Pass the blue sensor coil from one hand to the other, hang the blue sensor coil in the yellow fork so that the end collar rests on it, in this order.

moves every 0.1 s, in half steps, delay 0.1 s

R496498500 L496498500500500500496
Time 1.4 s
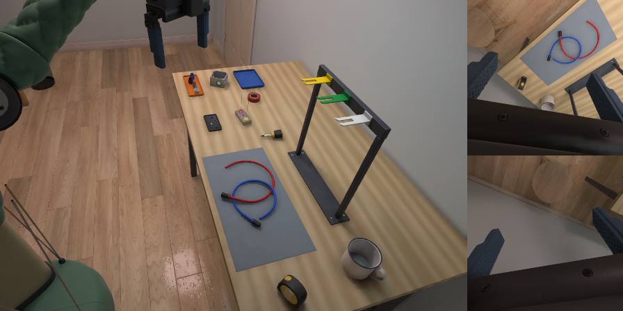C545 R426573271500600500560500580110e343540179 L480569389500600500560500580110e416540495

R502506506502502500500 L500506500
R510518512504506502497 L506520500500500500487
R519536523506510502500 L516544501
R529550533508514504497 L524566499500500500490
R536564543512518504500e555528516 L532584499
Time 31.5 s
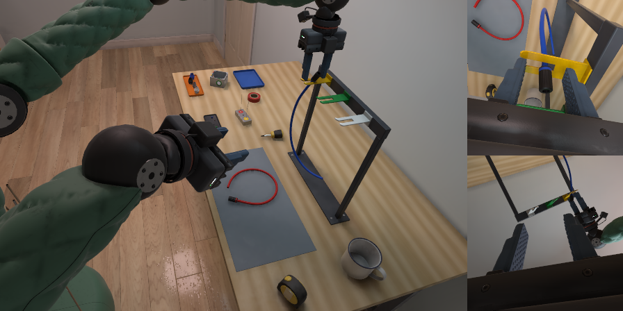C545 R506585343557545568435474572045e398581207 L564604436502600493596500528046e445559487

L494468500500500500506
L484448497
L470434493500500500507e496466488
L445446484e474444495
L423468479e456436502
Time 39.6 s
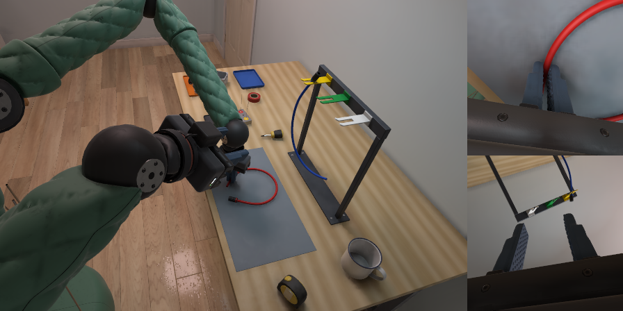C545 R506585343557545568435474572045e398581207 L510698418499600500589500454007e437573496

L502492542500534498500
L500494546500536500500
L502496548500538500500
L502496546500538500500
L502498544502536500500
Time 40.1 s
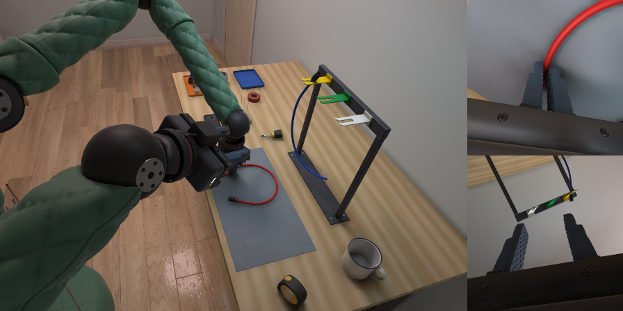C545 R506585343557545568435475572045e398581207 L511697429500600500571500430007e434566497

L502498540502532500500
L501498530500522500500
L499498518500514498500
L498496508
hold
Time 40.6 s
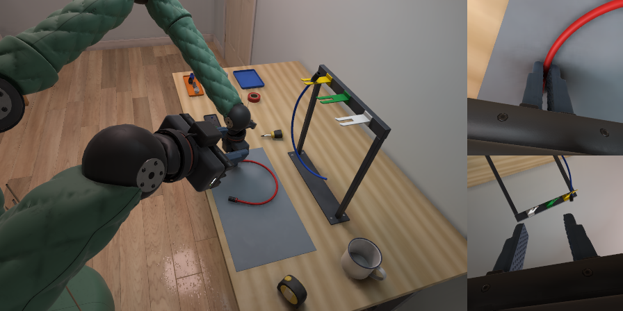C545 R506585343557545568435474572045e398581207 L512698438500600500551500414007e431563498

L498496500500500500500
hold
hold
L498496500500500500529
hold
hold
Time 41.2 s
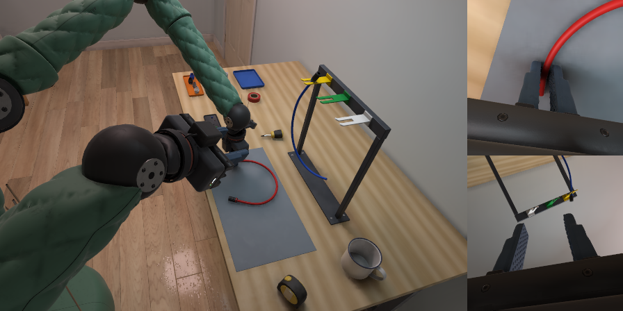C545 R506585343557545568435474572045e398581207 L512698439500600500550500414023e431563498

hold
L496494500500500500504
L496484500
L498466500500500500512
L494438498
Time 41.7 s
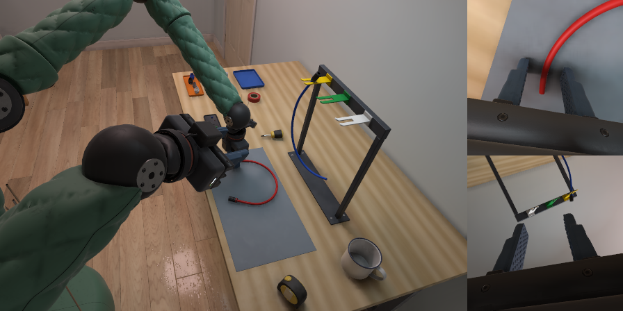C545 R506585343557545568435474572045e398581207 L512696439499600500550500414050e431562498

L490412498500500500513
L480396493
L470394493500500500511
L468396491
L470408493500500500504
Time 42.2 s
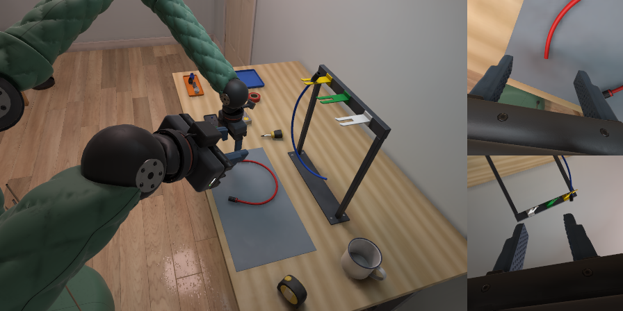C545 R506585343557545568435474572045e398581207 L507673438500600500550500414076e421550499

L476430493
L484456495
L492480498
hold
hold
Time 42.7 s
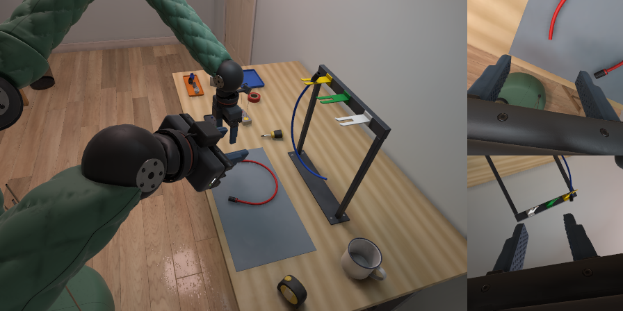C545 R506585343557545568435474572045e398581207 L504660436500600500550501414080e412542499

L496496500
hold
hold
hold
L496496500
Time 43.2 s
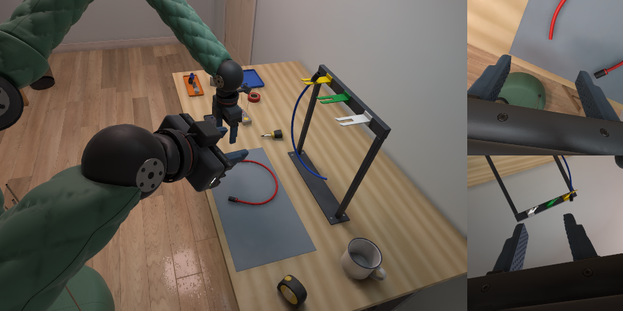C545 R506585343557545568435475572045e398581207 L503660436500600500550500414080e412542499

hold
hold
hold
hold
hold
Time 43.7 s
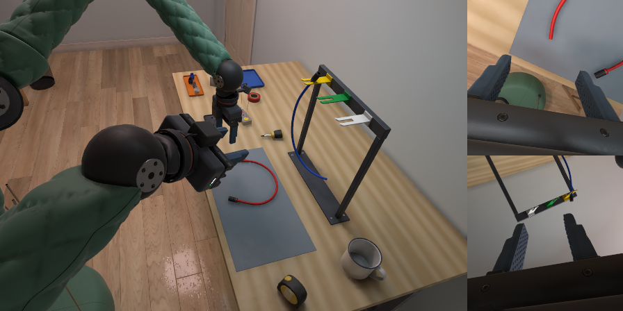C545 R506585343557545568435474572045e398581207 L503660436500600500550500414080e412542499

hold
hold
hold
hold
hold
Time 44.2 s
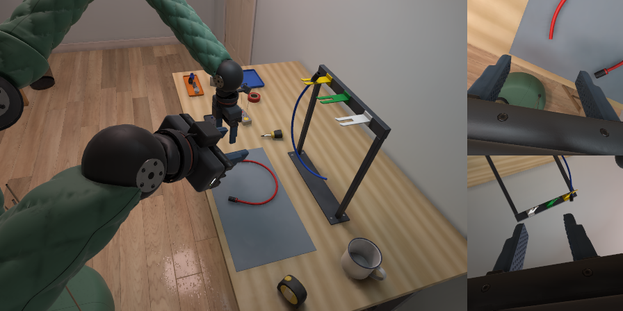C545 R506585343557545568435474572045e398581207 L503660436500600500550500414080e412542499

done
